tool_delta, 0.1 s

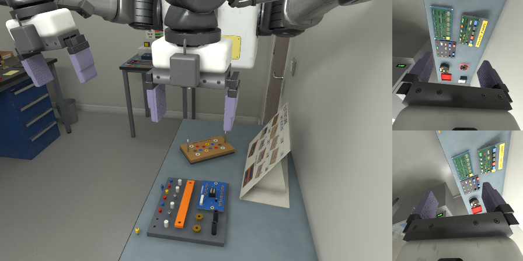R -239 156 473, 19 98 1, 94 -18 -30, 94. L -4 173 351, 0 100 0, 97 0 -24, 94. Base. Camera 779, 0 50 87, 100 0 0

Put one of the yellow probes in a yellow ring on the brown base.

R507526524481508509500 L500500500 B500500500
